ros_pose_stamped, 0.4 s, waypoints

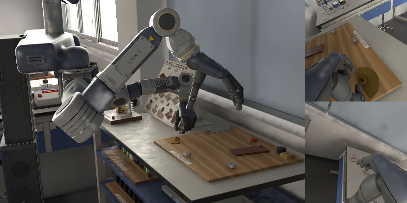R 401 -491 359, 0 0 -100, 97 -26 0, 96, tips 15 -12 123, 21 106 124, 4 106 125, -13 107 122, -28 104 102. L 506 263 42, -31 -4 -95, -11 99 0, 19, tips 17 -23 106, 17 -71 107, 6 -44 74, -10 -40 66, -21 -39 60. Base. Camera 26 -1559 651, 20 95 -24, 98 -21 -5
right_pose: {position: {x: 0.4008, y: -0.4907, z: 0.3595}, orientation: {x: 0.793, y: 0.609, z: -0.001, w: 0.001}}
right_gripper: {position: 0.0960}
right_thumb: {thumb_x: 0.0150, thumb_y: -0.0121, thumb_z: 0.1231}
right_index: {index_x: 0.0211, index_y: 0.1057, index_z: 0.1242}
right_middle: {middle_x: 0.0040, middle_y: 0.1063, middle_z: 0.1253}
right_ring: {ring_x: -0.0125, ring_y: 0.1067, ring_z: 0.1216}
right_little: {little_x: -0.0281, little_y: 0.1044, little_z: 0.1022}
left_pose: {position: {x: 0.5061, y: 0.2628, z: 0.0421}, orientation: {x: 0.052, y: -0.986, z: 0.009, w: 0.158}}
left_gripper: {position: 0.0191}
left_thumb: {thumb_x: 0.0171, thumb_y: -0.0233, thumb_z: 0.1062}
left_index: {index_x: 0.0169, index_y: -0.0707, index_z: 0.1074}
left_middle: {middle_x: 0.0064, middle_y: -0.0439, middle_z: 0.0745}
left_ring: {ring_x: -0.0100, ring_y: -0.0404, ring_z: 0.0661}
left_little: {little_x: -0.0211, little_y: -0.0387, little_z: 0.0598}
base: {forward: 0.0000, left: 0.0000, turn_left: 0.000}

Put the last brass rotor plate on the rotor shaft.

right_pose: {position: {x: 0.4008, y: -0.4911, z: 0.3593}, orientation: {x: 0.793, y: 0.609, z: -0.002, w: 0.001}}
right_thumb: {thumb_x: 0.0149, thumb_y: -0.0120, thumb_z: 0.1231}
left_pose: {position: {x: 0.4948, y: 0.2599, z: 0.0201}, orientation: {x: 0.052, y: -0.986, z: 0.009, w: 0.158}}
left_thumb: {thumb_x: 0.0169, thumb_y: -0.0227, thumb_z: 0.1062}
left_middle: {middle_x: 0.0064, middle_y: -0.0440, middle_z: 0.0745}
left_ring: {ring_x: -0.0100, ring_y: -0.0406, ring_z: 0.0662}
left_little: {little_x: -0.0208, little_y: -0.0386, little_z: 0.0597}
base: {forward: -0.0001, left: -0.0001, turn_left: 0.000}
